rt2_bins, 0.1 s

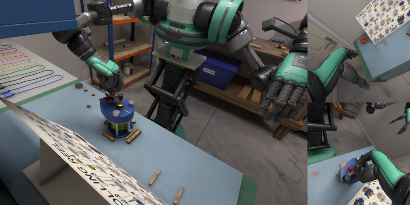R 516 -21 196, -2 3 -100, -56 83 3, 15, tips 14 32 124, 23 60 124, 6 63 125, -10 43 56, -22 42 51. L 389 448 307, 0 0 -100, -100 0 0, 96, tips 15 12 123, 21 -106 124, 4 -106 125, -13 -107 122, -28 -104 102. Base. Camera 857 358 525, -70 -38 -60, -56 82 12

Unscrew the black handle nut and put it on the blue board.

0 128 128 130 128 128 118 254 128 128 128 128 128 128 128 129 128 128 128 128 128 128 128 128 128 128 128 128 128 0 128 128 128 128 128 128 128 128 128 128 128 128 128 128 128 128 128 128
